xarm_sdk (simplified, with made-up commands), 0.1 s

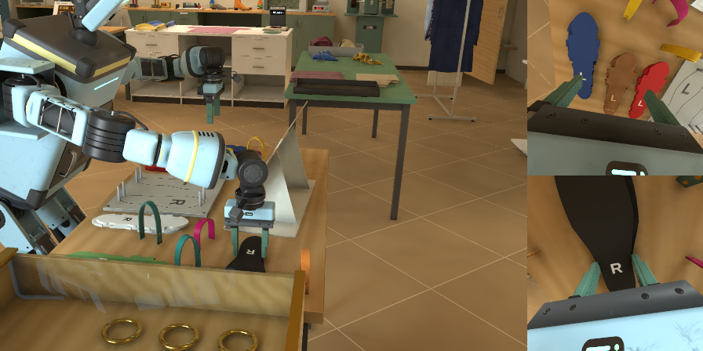R 636 -357 24, 0 1 -100, -100 0 0, 57. L 402 345 161, 1 -1 -100, 1 -100 1, 110. Base. Camera 792 -1459 636, -11 93 -35, 99 12 2
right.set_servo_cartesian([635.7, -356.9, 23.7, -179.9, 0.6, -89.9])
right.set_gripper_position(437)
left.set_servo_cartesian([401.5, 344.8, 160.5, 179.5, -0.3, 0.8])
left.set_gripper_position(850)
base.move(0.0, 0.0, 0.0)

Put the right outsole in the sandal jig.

right.set_servo_cartesian([635.5, -357.1, 23.7, -179.9, 0.6, -89.9])
right.set_gripper_position(345)
base.move(-0.1, 0.1, 0.0)
